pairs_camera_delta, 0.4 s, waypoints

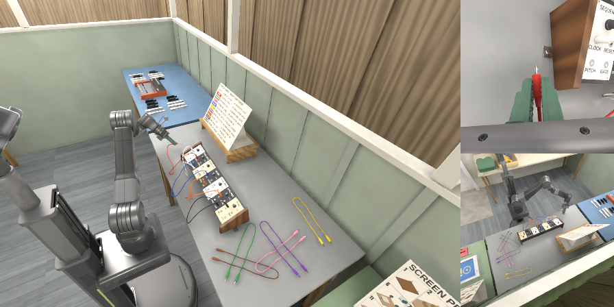R -368 -68 1493, 68 63 38, 43 8 -90, 9. Base. Camera 1012, 2 -76 -65

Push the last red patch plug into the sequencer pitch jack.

position x=+5 y=-7 z=-15 rotation rx=-22.3 ry=-21.5 rz=+7.3 grip=-8 | base forward=+0 left=+0 turn_left=+0.0
